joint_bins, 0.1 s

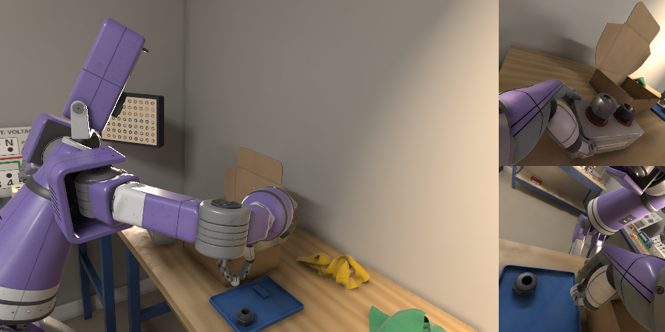R joints 123 71 -105 102 -58 97 61, 358 -319 76, 0 0 -100, -85 52 0, 16, tips 15 31 124, 24 60 125, 6 62 125, -10 43 56. L joints 2 65 2 123 112 -35 5, 364 168 46, -18 -82 -54, -98 21 0, 70, tips 15 -4 124, 23 -90 126, 6 -90 125, -10 -43 55. Torso joints 410. Base. Camera -155 -968 626, 61 74 -29, 78 -62 6

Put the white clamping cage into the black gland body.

132 121 133 133 134 132 135 1 128 129 128 128 127 128 128 128 128 128 128 128 128 128 128 128 128 128 128 148 128 128 128 128 128 128 128 128 128 128 128 128 128 128 128 128
